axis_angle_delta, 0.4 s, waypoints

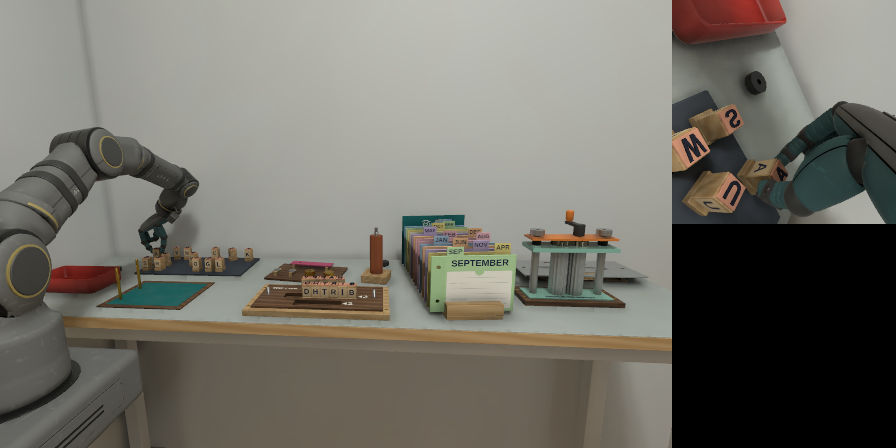R 610 145 47, 26 3 -96, -13 99 0, 6, tips 13 27 104, 13 53 105, 6 37 55. Base. Camera -308 -474 292, 98 12 -18, 12 -99 -2

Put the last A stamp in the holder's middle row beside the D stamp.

position: -0.6 -2.0 3.9; rotation: 0.00 0.00 -1.00 20.4; gripper: 0.0; thumb: 0.1 0.7 -0.2; index: 0.1 -0.7 -0.2; middle: 0.0 0.0 -0.1
base: 0.0 0.0 0.0
